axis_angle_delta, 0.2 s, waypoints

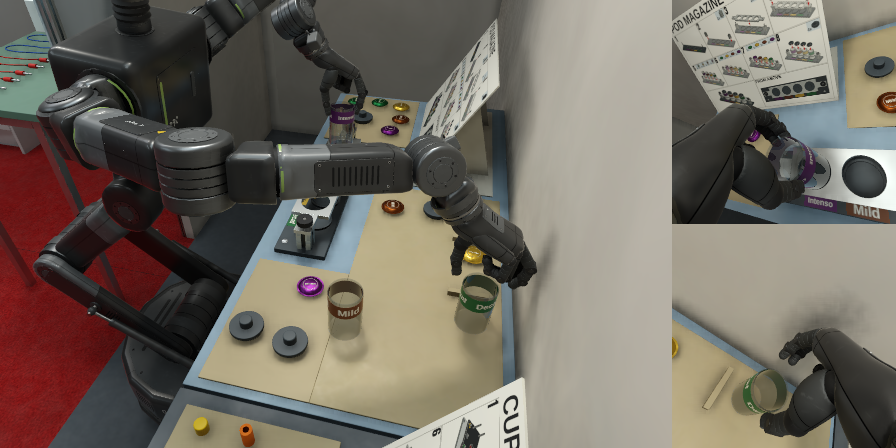R 727 -244 117, 0 1 -100, 100 1 0, 70, tips 15 4 124, 24 89 126, 7 90 125, -10 41 66, -21 39 59. L 395 170 154, 1 -13 -99, -86 -50 6, 48, tips 15 -15 124, 23 -78 125, 6 -79 125, -10 -43 56, -22 -42 51. Base. Camera 630 -805 660, -19 74 -65, 97 25 0

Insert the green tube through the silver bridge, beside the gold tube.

right position: 0.0 0.0 -1.0; rotation: 0.98 0.20 -0.03 0.1; gripper: 7.1; thumb: 0.0 0.0 0.0; index: 0.0 0.0 0.0; ring: 0.0 0.0 0.0; little: 0.0 0.0 0.0
left position: 0.0 0.0 -0.2; gripper: 3.4; thumb: 0.3 -4.5 -1.6; index: -0.3 2.6 -0.6; middle: 0.0 2.3 -0.8; ring: 0.0 0.0 0.0; little: 0.1 0.1 0.0
base: 0.0 0.0 0.0
